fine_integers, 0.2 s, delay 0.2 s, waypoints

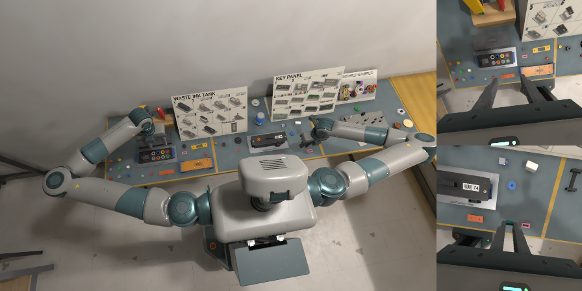R 376 -417 86, 5 2 -100, 0 -100 -2, 19. L 436 371 262, 1 0 -100, 2 -100 0, 62. Base. Camera -25 138 1265, 38 -5 -92, -16 -99 -1
37634,-41690,8606,-31168,11,-857,1893,43590,37133,26176,31396,311,93,6184,0,0,0

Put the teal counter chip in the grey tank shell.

40989,-30763,8741,-30484,-101,-2271,0,43567,37150,26169,31424,185,179,6184,6,1,4
